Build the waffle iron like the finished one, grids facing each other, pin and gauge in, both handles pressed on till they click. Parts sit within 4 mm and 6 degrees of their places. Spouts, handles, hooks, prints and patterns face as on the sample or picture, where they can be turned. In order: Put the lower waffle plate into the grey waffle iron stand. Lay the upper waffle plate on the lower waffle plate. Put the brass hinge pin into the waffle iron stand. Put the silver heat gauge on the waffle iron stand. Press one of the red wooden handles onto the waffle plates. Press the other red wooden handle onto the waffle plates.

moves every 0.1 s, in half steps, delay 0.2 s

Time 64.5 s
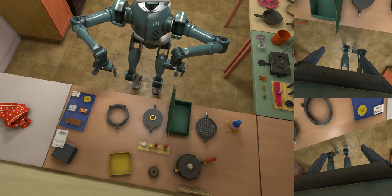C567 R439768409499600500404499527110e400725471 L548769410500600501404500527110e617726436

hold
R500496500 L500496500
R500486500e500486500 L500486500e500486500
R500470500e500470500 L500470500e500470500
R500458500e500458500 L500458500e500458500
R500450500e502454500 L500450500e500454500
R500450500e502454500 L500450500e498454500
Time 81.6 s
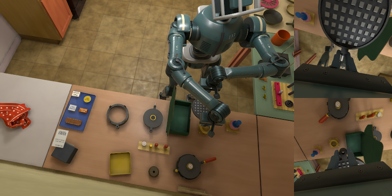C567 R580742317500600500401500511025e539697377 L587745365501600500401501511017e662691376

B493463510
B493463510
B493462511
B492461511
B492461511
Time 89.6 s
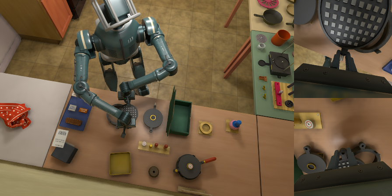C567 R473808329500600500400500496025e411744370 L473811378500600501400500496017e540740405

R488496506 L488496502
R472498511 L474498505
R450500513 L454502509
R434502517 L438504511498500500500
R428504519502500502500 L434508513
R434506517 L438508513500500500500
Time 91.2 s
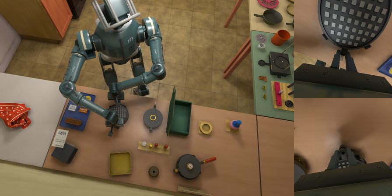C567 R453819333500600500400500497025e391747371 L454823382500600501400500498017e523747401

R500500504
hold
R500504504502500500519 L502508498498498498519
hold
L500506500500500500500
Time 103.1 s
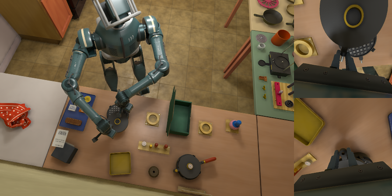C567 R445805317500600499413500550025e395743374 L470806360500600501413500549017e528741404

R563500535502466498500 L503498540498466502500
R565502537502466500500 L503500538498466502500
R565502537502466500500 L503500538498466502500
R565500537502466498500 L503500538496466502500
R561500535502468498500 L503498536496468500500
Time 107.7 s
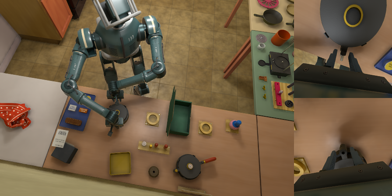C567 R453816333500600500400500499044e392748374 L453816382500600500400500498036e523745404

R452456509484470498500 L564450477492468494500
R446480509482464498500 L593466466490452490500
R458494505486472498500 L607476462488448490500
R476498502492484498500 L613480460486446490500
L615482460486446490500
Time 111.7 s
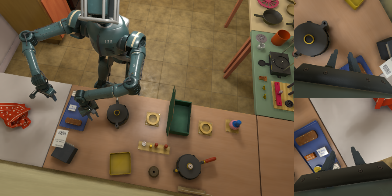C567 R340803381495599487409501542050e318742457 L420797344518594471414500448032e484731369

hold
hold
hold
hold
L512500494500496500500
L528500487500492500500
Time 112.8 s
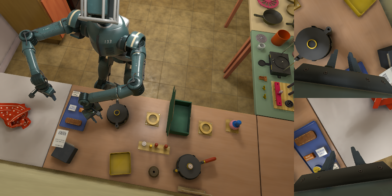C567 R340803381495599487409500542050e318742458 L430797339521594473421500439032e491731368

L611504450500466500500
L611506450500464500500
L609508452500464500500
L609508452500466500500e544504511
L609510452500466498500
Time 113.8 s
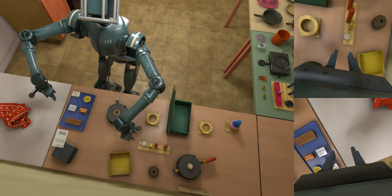C567 R340803381495599487409500542050e318742458 L489801313533594491473500404032e520736373

L583512462498474498500
L559508473500482498500
L536504483500488500500
L516502492
hold
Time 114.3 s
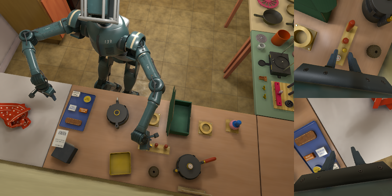C567 R340803381494599487409500542050e318742458 L512805302534594500498501400032e519740372

hold
hold
hold
hold
L500514498
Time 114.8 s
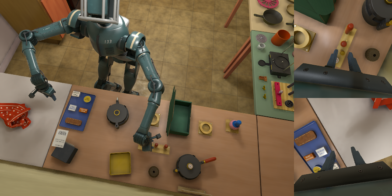C567 R340803381494599487409500542050e318742458 L514805301534594500501500400032e518741372

L500530498
L500540498
L500542498
L500538498
L500532500
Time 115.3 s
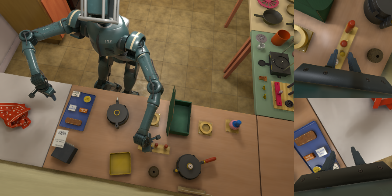C567 R340803381494599487409500542050e318742458 L515811301534594501501500400032e517743371

L500518500
hold
hold
L500500500500500498468
hold
hold
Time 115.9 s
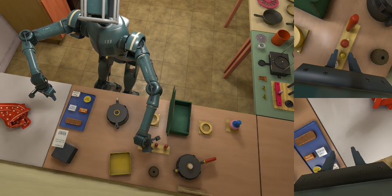C567 R340803381494599487409500542050e318742458 L514817301534594500501500400032e516747371

L500500500
hold
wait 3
L500488500
L500472500
L500450500
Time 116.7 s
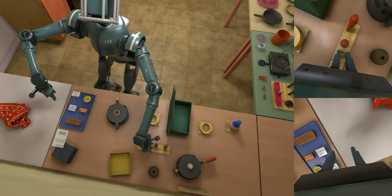C567 R340803381494599487409500542050e318742458 L514817301535594500501500400015e515747370

L496434502500502500500
L472438517500514500500
L447454533500526500500e534464515
L425472544500538500500e532468517
L411482550500546500500e524476514
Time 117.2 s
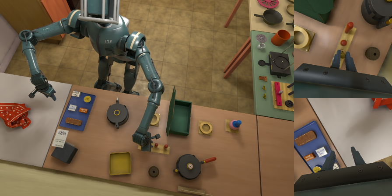C567 R340803381494599487409500542050e318742458 L512804302535594499496500400015e519740372

L403488554500548500500e512482508
L401490554502548502500
L403496554502550500500
L401498554500550500500
L399500554500550500500
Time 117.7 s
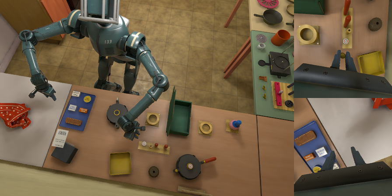C567 R340803381495599487409500542050e318742458 L489799315531594485457499410015e525734375

L401502552502548500500
L411504550502544500500
L425504544500538502500
L447502531500526502500
L468502517500516500500e486492496
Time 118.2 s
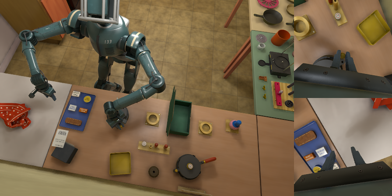C567 R340803381494599487409500542050e318742458 L463799329522594473422500437015e519733373

L486500506
L496500502500502500500
hold
hold
hold
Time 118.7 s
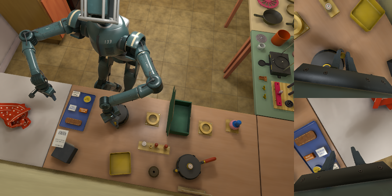C567 R340803381494599487409500542050e318742458 L455799334517594470414499449015e516732372

hold
L500500498
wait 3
L502510500
L506520502
L506528502
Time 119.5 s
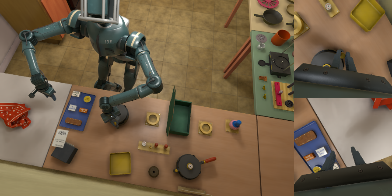C567 R340803381494599487409500542050e318742458 L455800333517594470414499449015e516732372

L502528500
L500530500
L500530500500502500500
L500530500
L500530500
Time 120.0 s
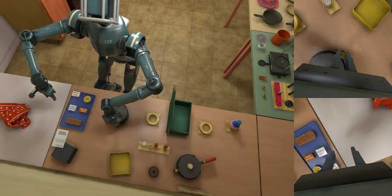C567 R340803381495599487409500542050e318742458 L456807334517594470414499449015e516735371

L500528500
L500522500
L500514500
hold
hold
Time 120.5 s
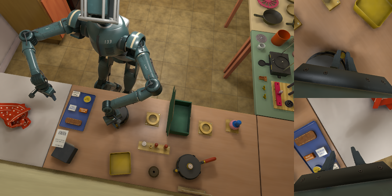C567 R340803381494599487409500542050e318742458 L456814334517594470414499450015e515738370

L500502500502500500516
hold
L500502500500500500500
hold
L498498500
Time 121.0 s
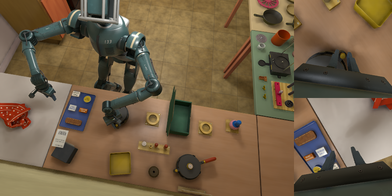C567 R340803381494599487409500542050e318742458 L456814334517594471414500450030e514738370

L498488500
L502474498500498500509
L518460490500496500500
L538456479500490500500
L565472461500482500500
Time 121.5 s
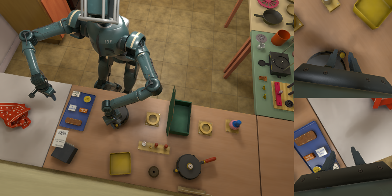C567 R340803381495599487409500542050e318742458 L456811333517594470414500449038e515737371

L587496448500476500500e538500515
L601510440500474500500e540504517
L601512440500474500500
L599516440500474500500
L597520442500474500500
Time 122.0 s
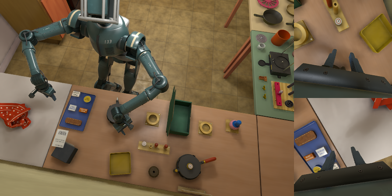C567 R340803381495599487409500542050e318742458 L477807321522594474425500434040e524736374

L591522446500476500500
L575518454500480500500
L553512467500486498500
L534508479498492498500
L514504492498496500500
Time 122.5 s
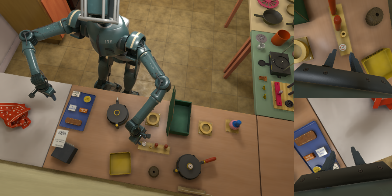C567 R340803381494599487409500542050e318742458 L500812307527594481441500419040e528740376

L504500498
hold
L500500500
L500502500
L500510500
L500520498
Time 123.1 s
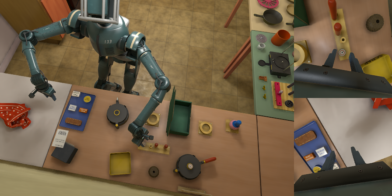C567 R340803381494599487409500542050e318742458 L503813305528594480443500418040e528741376

L500534498
L500542498
L500542498
L500536498
L500530500
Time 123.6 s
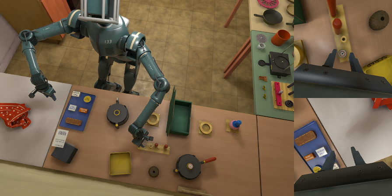C567 R340803381494599487409500542050e318742458 L503820305528594481443500418040e527744375

L500524500
L500512500e494498496
hold
hold
L500500500500500500460
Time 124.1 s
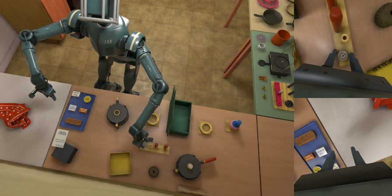C567 R340803381494599487409500542050e318742458 L503827305528594481443500418040e525746374

hold
hold
hold
hold
hold
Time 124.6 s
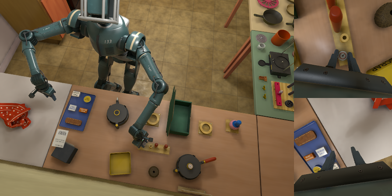C567 R340803381494599487409500542050e318742458 L503827305528594480443500418029e525746374

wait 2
L500488500
L500472502
L498450502
L492436508
L473442533500492500500
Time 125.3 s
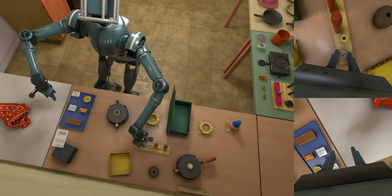C567 R340803381494599487409500542050e318742458 L503823305528594480443500418028e525744375

L449458559502484500500
L434470575502480498500
L428476579500480500500
L426480584500480500500
L424482586502478500500e476480490
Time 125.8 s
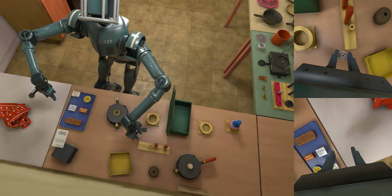C567 R340803381495599487409500542050e318742458 L492810318530594484453500412028e528739376

L424484584502478500500
L424488584502478500500
L424492586502480500500
L426494586500480500500
L432494577500480500500
